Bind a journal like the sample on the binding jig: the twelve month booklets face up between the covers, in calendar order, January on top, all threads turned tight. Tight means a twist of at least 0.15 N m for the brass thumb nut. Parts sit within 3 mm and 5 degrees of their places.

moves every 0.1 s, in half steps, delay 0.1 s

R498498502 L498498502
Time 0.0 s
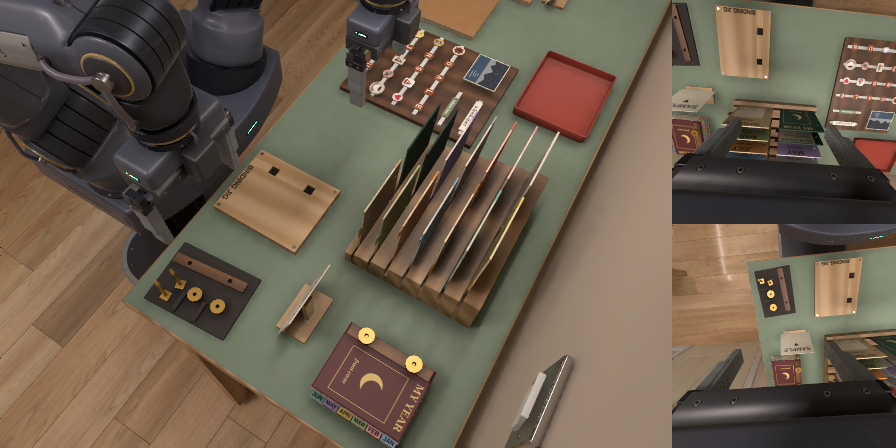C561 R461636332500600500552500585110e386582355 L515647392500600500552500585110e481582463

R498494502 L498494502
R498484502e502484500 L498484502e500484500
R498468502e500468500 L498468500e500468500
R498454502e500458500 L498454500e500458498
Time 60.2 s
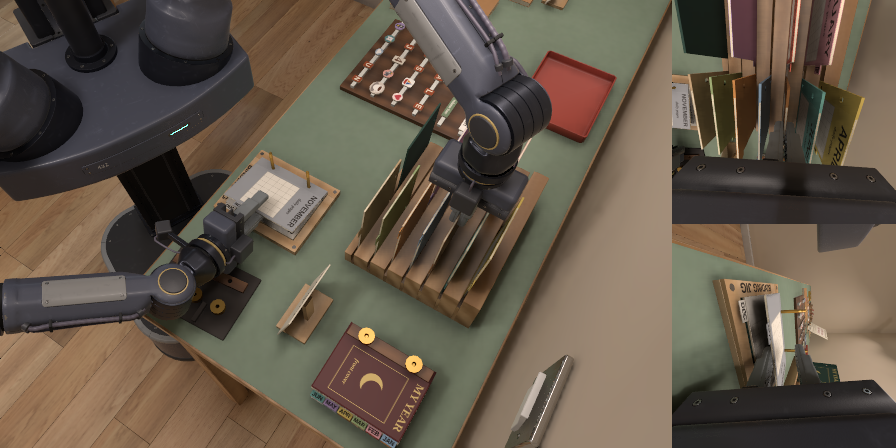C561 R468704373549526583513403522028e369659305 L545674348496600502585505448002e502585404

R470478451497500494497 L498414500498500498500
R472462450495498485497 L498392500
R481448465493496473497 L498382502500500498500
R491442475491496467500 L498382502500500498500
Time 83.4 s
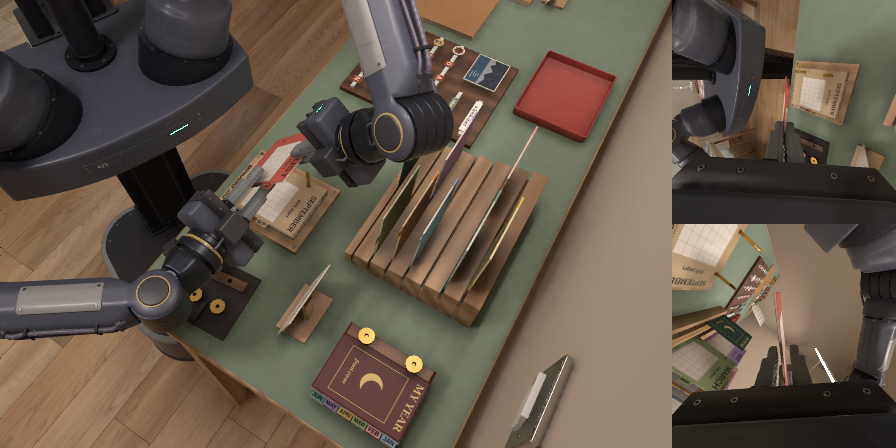C561 R474668363552500586439429537008e365665307 L486660366440571536561570463002e497576407

L500500502500500500500
hold
L498500502500500500516
hold
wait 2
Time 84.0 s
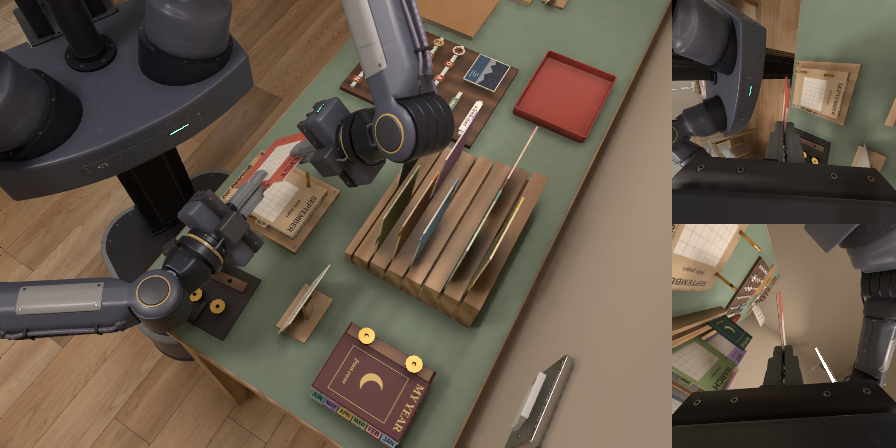C561 R474668363552501586440429537002e365664307 L486659366439570536560571463002e497577407

hold
hold
R494504503 L502494500
R478524514 L518474490
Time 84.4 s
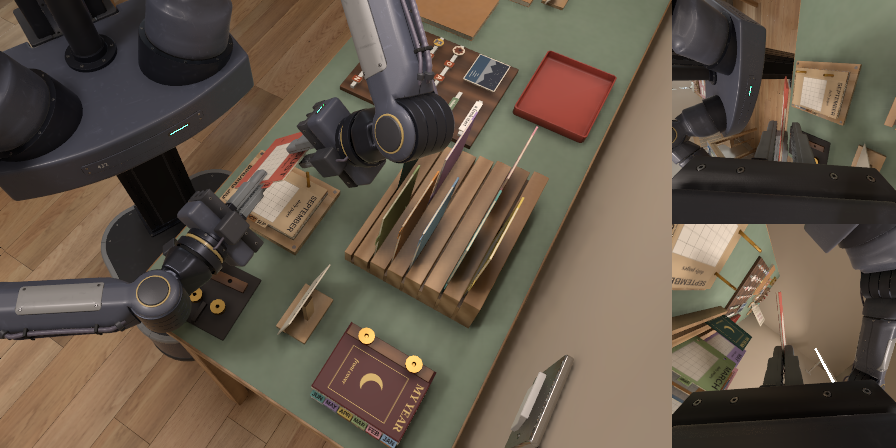C561 R474668363552500586439429537002e365665307 L486660366439571536560571463018e497577407

R464542523503502504500 L537456479499500496500
R470542522507502517500 L549454478493500487500
R482532514512502530500 L550464486486500478500
R492524510514502538500 L548476497480500471500
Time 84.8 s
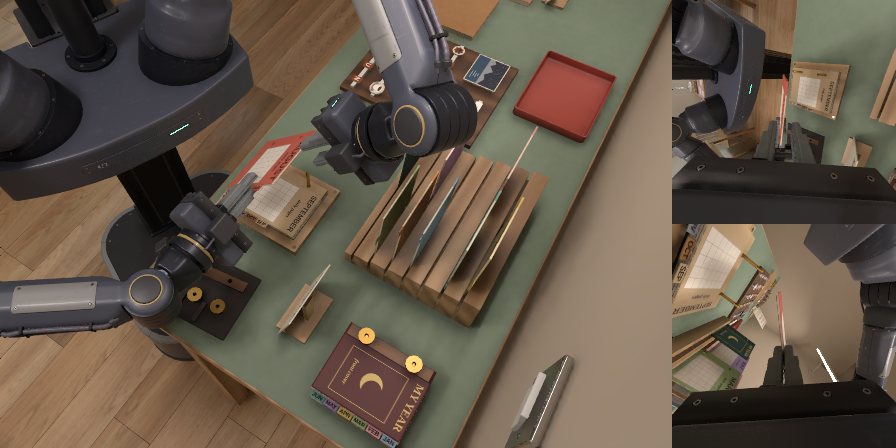C561 R469675366553501585443426536002e360668308 L493653363442573535563568462018e497576407

R493524507516504538500 L543486502479500465500
R493522507516502538500 L540490504479500465500
R493522507516502538500 L539490502479500465500
R495520507516502538500 L539492502479500465500
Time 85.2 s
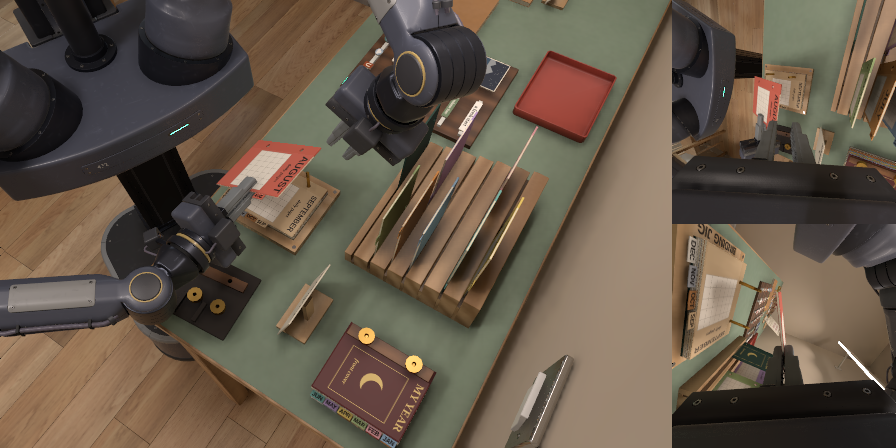C561 R467680368553506584467410527002e360663306 L502649362460589523576546454018e493569415

R494522509516504538500 L540490504479500465500
R493522507516504538500 L540488504479500465500
R493524507513502536500 L539488502479500465500
R495534505509502525500 L531490502482502473500
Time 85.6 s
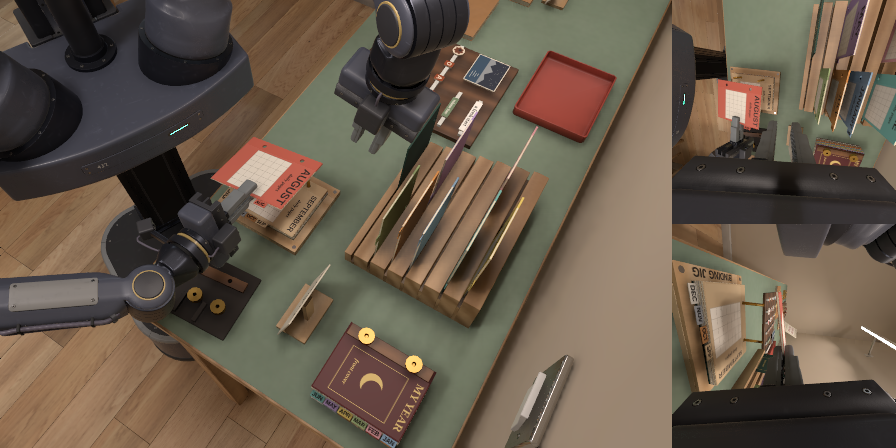C561 R466685369553511584494402517002e362657304 L511648363484598509584519449018e488562424

R497542505507502515500 L525492503488500478500
R498530502504500507500 L513494502493500487500
R498510500
hold
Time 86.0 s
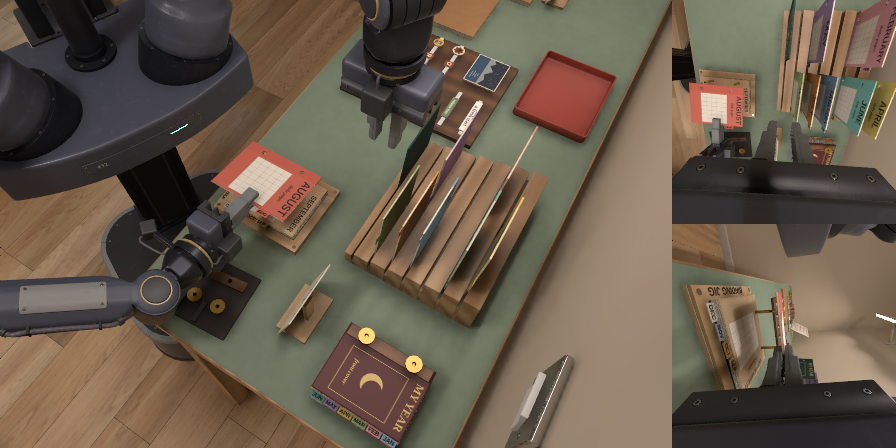C561 R466692370552514585507401512002e363658304 L516646363500600500585500448018e484559429

hold
R498500502
hold
hold
L496498503
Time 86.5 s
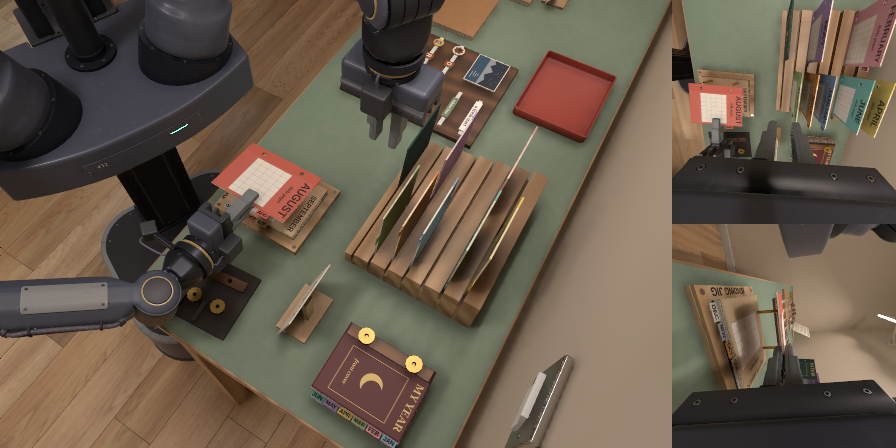C561 R465693370551514585507401512002e364657304 L516646363500600500585500448018e484559429

hold
hold
hold
R506500509 L515518495500500502500
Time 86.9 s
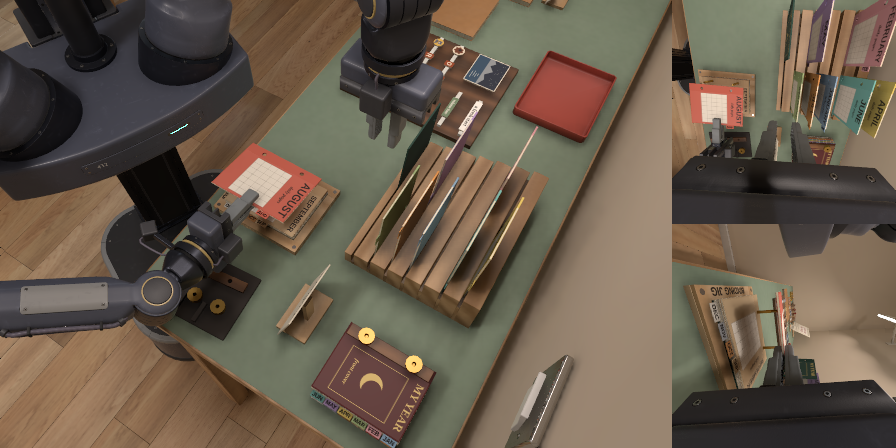C561 R465693370551514585507401512002e364657304 L516646363500600500585500448018e484559429

R512502518 L532538488501500504500
R512504518 L551556480503500504500
R506504511 L557564477503500504500
R501506504 L551570480503500504500e538548444
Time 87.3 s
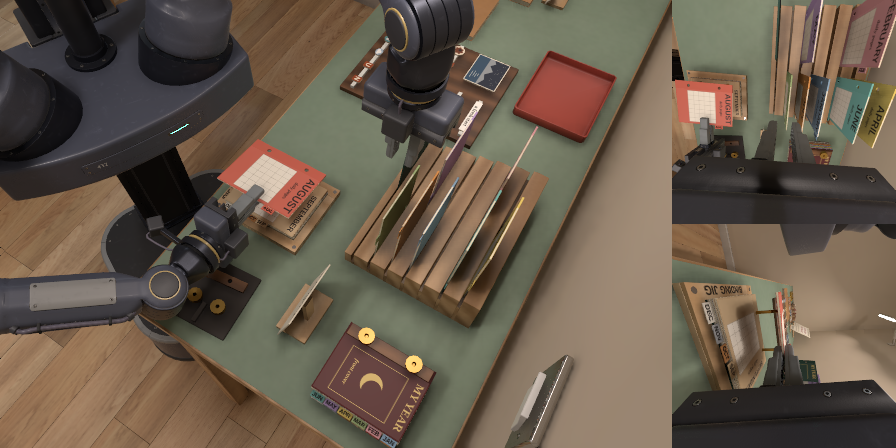C561 R468693373551514585507401512002e366658304 L524655360498600501585503448018e489563423

R500510502 L542574484501500504500
R498512502498500500500 L523570491
R498514502494500503500 L508568498
R498518502491500506500 L496560503
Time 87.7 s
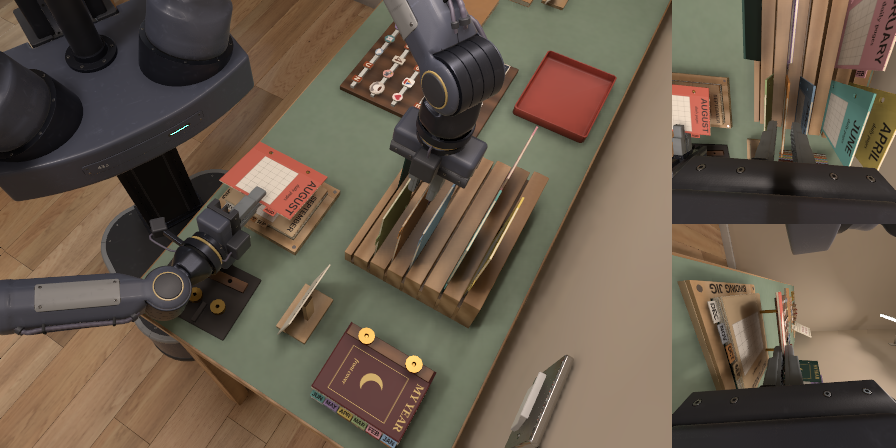C561 R468696373551515584508401513002e367660305 L531670357495600502585506448018e496572414

R500522502489500506500 L494548503
R501522504489500506500 L496526503
R498520502491500506500 L498506502
R498512502493500504500
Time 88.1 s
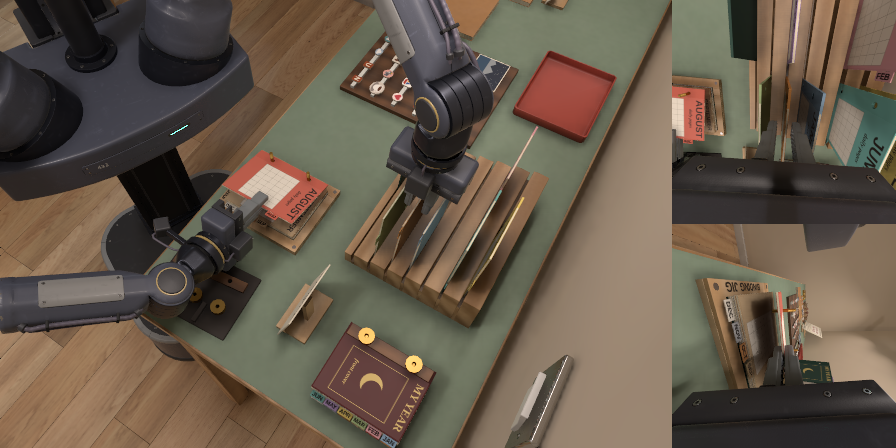C561 R468701373550524583512403520002e369657304 L531678357495600502585505448018e499576411

L498498500
hold
R498498502500500500526 L498498500500500500482
hold
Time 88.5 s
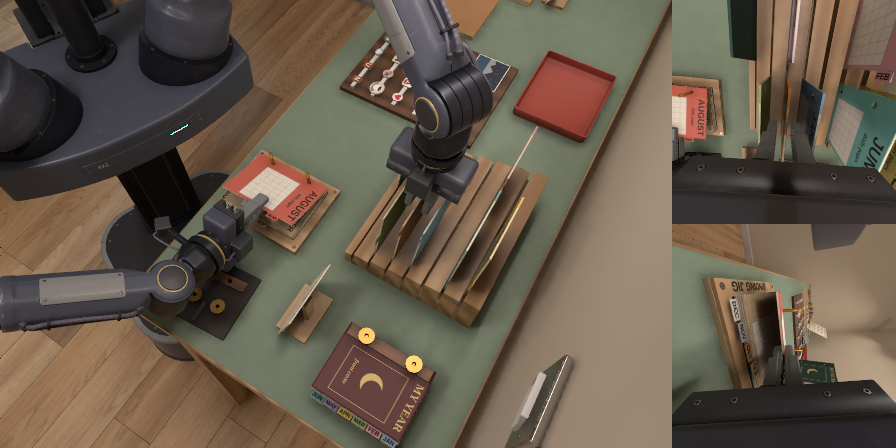C561 R468702373550526582513403523002e370655304 L531678357495600502585505448018e499576411

hold
hold
hold
hold
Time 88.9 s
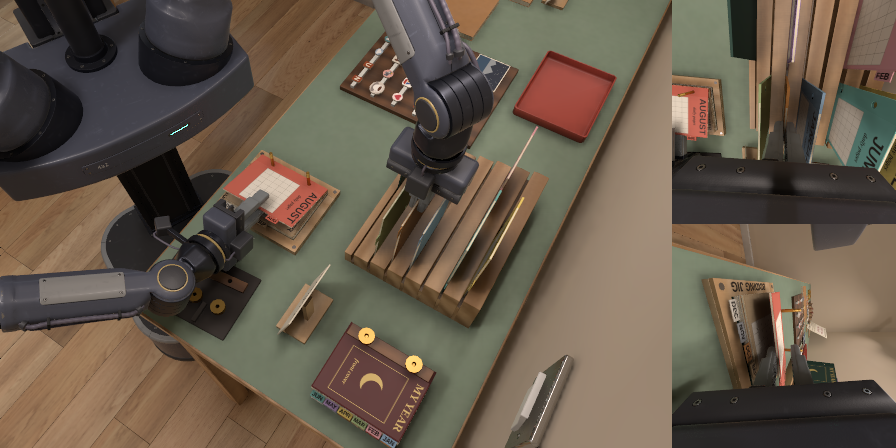C561 R468702374550526582513403523025e370655304 L531678357495600502585505448002e499576411

R495498497 L498494502
R483494477 L500468502
R471488457500500498500 L500434500
R470472451498498488500e455496497 L502404498
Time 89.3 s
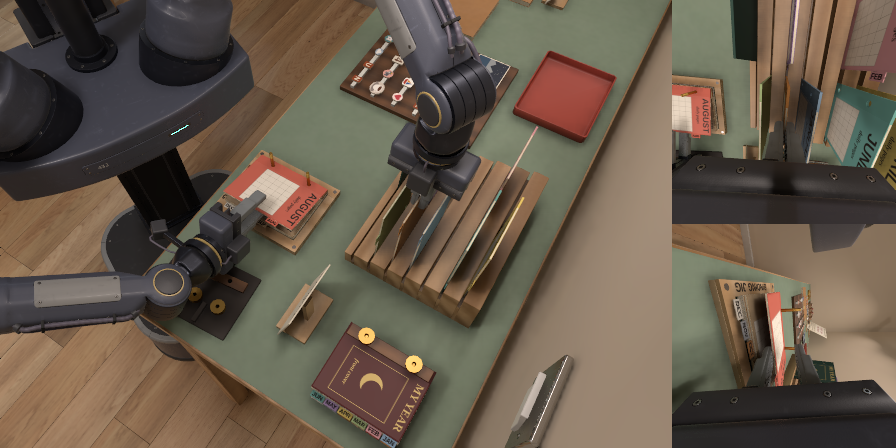C561 R466701370550526582513403523028e369654303 L531674357495600502585505448002e498575412

R477458458496496478497 L502392498
R486448470492496471497 L504384497
R494444481491496467500 L500388500502500502500
R497442484491496465500 L482400503506500509500
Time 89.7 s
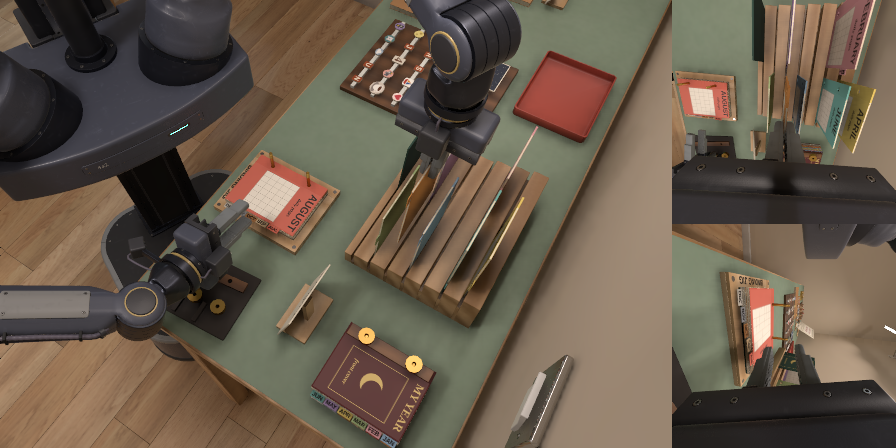C561 R462692362552521583497404526025e360653303 L532652356495600502585505448002e494569417

R497442482491496463500 L459422510511500516500
R495442485491496463500 L434470515515500526500
R495442487493496465500 L418516520520500531500
R497444486493496465500 L413542523521500533500
